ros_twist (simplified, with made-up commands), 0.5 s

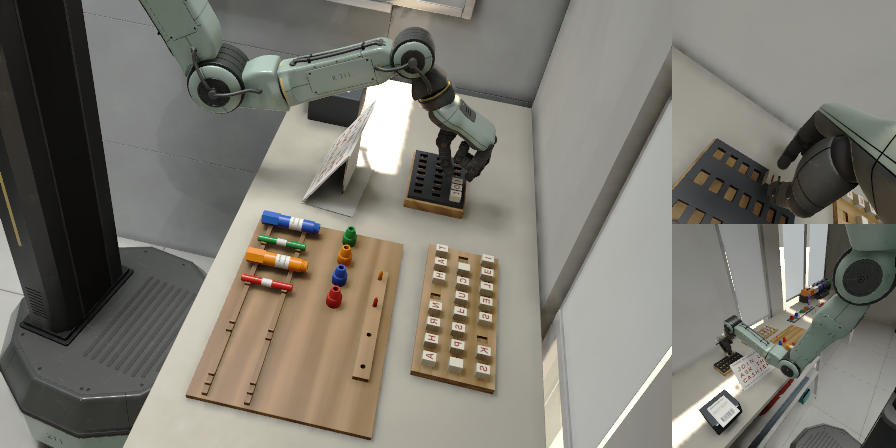R 703 175 68, 3 1 -100, 99 12 3, 9, tips 20 37 148, 21 76 150, 9 54 76, -14 52 67. Base. Camera 767 -869 805, -20 72 -67, 93 36 11

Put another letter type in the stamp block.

twist: {linear: {x: 0.030, y: -0.207, z: 0.026}, angular: {x: 0.00, y: 0.01, z: 0.00}}
gripper: {position: 0.011}
thumb: {thumb_x: 0.000, thumb_y: -0.003, thumb_z: 0.000}
index: {index_x: -0.002, index_y: 0.002, index_z: 0.000}
middle: {middle_x: -0.002, middle_y: -0.003, middle_z: 0.021}
ring: {ring_x: 0.000, ring_y: -0.007, ring_z: 0.023}
cmd_vel: {linear: {x: 0.000, y: 0.000}, angular: {z: 0.000}}
